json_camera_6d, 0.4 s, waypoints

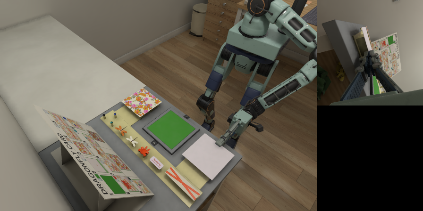R 252 154 879, -72 51 -47, 0 -68 -73, 0. Base. Camera 778, 0 -68 -74
{"arm": {"position": [0.252, 0.154, 0.879], "rotation": [0.692, 0.530, -0.490, 0.000, -0.678, -0.735], "gripper": 0.000}, "base": [0.000, 0.000, 0.000]}

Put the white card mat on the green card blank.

{"arm": {"position": [0.251, 0.145, 0.871], "rotation": [0.695, 0.522, -0.495, -0.011, -0.681, -0.732], "gripper": 0.000}, "base": [0.001, 0.000, 0.000]}
